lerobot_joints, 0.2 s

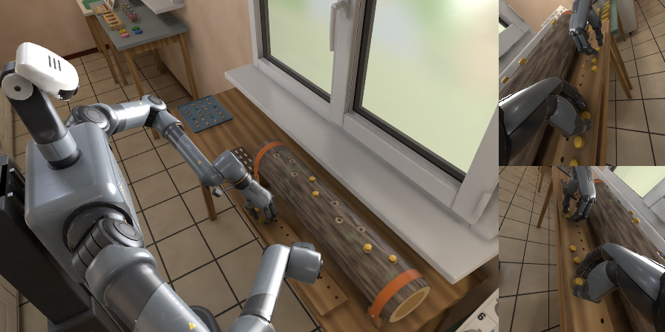R joints 35 81 -64 121 77 -29 -12, 481 -218 898, 0 0 -100, 54 84 0, 22, tips 16 27 124, 25 66 125, 6 66 125, -13 40 66. L joints 47 52 -79 118 33 -44 37, 476 5 898, 1 0 -100, -61 80 0, 22, tips 17 -28 124, 25 -66 125, 6 -67 125, -13 -40 67. Torso joints 739. Base. Camera 197 -682 1802, 26 69 -67, 90 -43 -10
{"right_j1.pos": 34.6, "right_j2.pos": 81.3, "right_j3.pos": -64.2, "right_j4.pos": 120.6, "right_j5.pos": 77.0, "right_j6.pos": -29.5, "right_j7.pos": -12.4, "right_grip.pos": 23, "right_thumb_x.pos": 16.5, "right_thumb_y.pos": 27.1, "right_thumb_z.pos": 123.9, "right_index_x.pos": 25.2, "right_index_y.pos": 65.9, "right_index_z.pos": 124.9, "right_middle_x.pos": 5.6, "right_middle_y.pos": 66.0, "right_middle_z.pos": 124.9, "right_ring_x.pos": -13.1, "right_ring_y.pos": 40.3, "right_ring_z.pos": 66.3, "left_j1.pos": 47.0, "left_j2.pos": 51.9, "left_j3.pos": -78.8, "left_j4.pos": 117.6, "left_j5.pos": 33.5, "left_j6.pos": -43.7, "left_j7.pos": 37.0, "left_grip.pos": 23, "left_thumb_x.pos": 17.1, "left_thumb_y.pos": -27.5, "left_thumb_z.pos": 123.6, "left_index_x.pos": 25.2, "left_index_y.pos": -65.9, "left_index_z.pos": 124.7, "left_middle_x.pos": 5.6, "left_middle_y.pos": -66.5, "left_middle_z.pos": 124.5, "left_ring_x.pos": -13.1, "left_ring_y.pos": -40.3, "left_ring_z.pos": 66.7, "t1.pos": 739.0, "forward.pos": 0.0, "left.pos": 0.0, "turn_left.pos": 0.0}

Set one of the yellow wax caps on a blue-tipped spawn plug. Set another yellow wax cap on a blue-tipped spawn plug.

{"right_j1.pos": 34.3, "right_j2.pos": 80.7, "right_j3.pos": -64.4, "right_j4.pos": 120.0, "right_j5.pos": 76.4, "right_j6.pos": -29.1, "right_j7.pos": -12.5, "right_grip.pos": 24, "right_thumb_x.pos": 16.5, "right_thumb_y.pos": 27.6, "right_thumb_z.pos": 124.0, "right_index_x.pos": 25.8, "right_index_y.pos": 66.0, "right_index_z.pos": 124.9, "right_middle_x.pos": 5.6, "right_middle_y.pos": 65.6, "right_middle_z.pos": 124.9, "right_ring_x.pos": -13.2, "right_ring_y.pos": 40.3, "right_ring_z.pos": 65.7, "left_j1.pos": 46.4, "left_j2.pos": 51.5, "left_j3.pos": -79.0, "left_j4.pos": 116.7, "left_j5.pos": 32.8, "left_j6.pos": -43.2, "left_j7.pos": 36.9, "left_grip.pos": 23, "left_thumb_x.pos": 17.0, "left_thumb_y.pos": -27.6, "left_thumb_z.pos": 123.6, "left_index_x.pos": 24.8, "left_index_y.pos": -65.8, "left_index_z.pos": 124.7, "left_middle_x.pos": 5.6, "left_middle_y.pos": -67.3, "left_middle_z.pos": 124.8, "left_ring_x.pos": -13.1, "left_ring_y.pos": -40.3, "left_ring_z.pos": 66.8, "t1.pos": 739.0, "forward.pos": 0.0, "left.pos": 0.0, "turn_left.pos": 0.0}
